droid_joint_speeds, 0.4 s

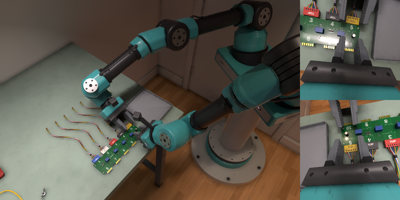R joints -12 82 30 38 93 69, 737 75 24, -47 74 -48, 85 53 0, 34. L joints 4 48 112 -83 -23 -159, 701 132 24, 40 -63 -67, -84 -54 0, 23. Camera 826 584 799, -21 -59 -78, -94 34 0

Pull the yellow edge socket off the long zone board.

[0.00, 0.00, 0.00, 0.00, 0.00, 0.00, 1.00, 0.00, 0.00, 0.00, 0.00, 0.00, 0.00, 1.00]
